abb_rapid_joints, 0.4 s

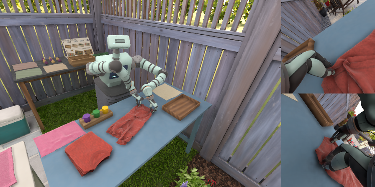R joints 130 16 -120 120 69 -79 159, 430 38 15, 13 -6 -99, 97 22 11, 0, tips 12 31 105, 18 41 105, 7 43 106. L joints 86 43 -75 101 83 -107 144, 568 85 14, -6 -13 -99, -86 -49 12, 0, tips 14 -30 105, 18 -43 106, 6 -43 106. Torso joints 142. Base. Camera 1247 -564 775, -68 51 -53, 58 81 4
T_ROB_R: MoveAbsJ [130.3,16.3,-120.1,120.4,69.0,-79.4,159.1], vmax, fine, tool0;
T_ROB_R: g_MoveTo 0.0;
T_ROB_R: Set_thumb [11.7,31.4,105.2];
T_ROB_R: Set_index [17.9,41.4,105.3];
T_ROB_R: Set_middle [7.0,42.9,106.0];
T_ROB_L: MoveAbsJ [86.4,42.9,-75.3,100.6,82.7,-106.8,144.2], vmax, fine, tool0;
T_ROB_L: g_MoveTo 0.2;
T_ROB_L: Set_thumb [13.6,-30.1,105.5];
T_ROB_L: Set_index [17.9,-43.0,105.8];
T_ROB_L: Set_middle [6.4,-42.6,105.6];
Set_torso [142.3];
Set_base [0.0,0.0,0.0];

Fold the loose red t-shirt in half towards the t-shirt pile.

T_ROB_R: MoveAbsJ [130.6,17.7,-120.0,121.2,68.6,-78.7,158.5], vmax, fine, tool0;
T_ROB_R: Set_thumb [15.8,61.7,90.6];
T_ROB_R: Set_index [15.4,21.9,95.8];
T_ROB_R: Set_middle [4.3,32.4,100.4];
T_ROB_L: MoveAbsJ [87.5,42.4,-75.5,100.3,84.1,-108.2,144.8], vmax, fine, tool0;
T_ROB_L: g_MoveTo 0.4;
T_ROB_L: Set_thumb [16.3,-60.8,90.5];
T_ROB_L: Set_index [15.4,-21.7,94.8];
T_ROB_L: Set_middle [3.8,-33.5,100.1];
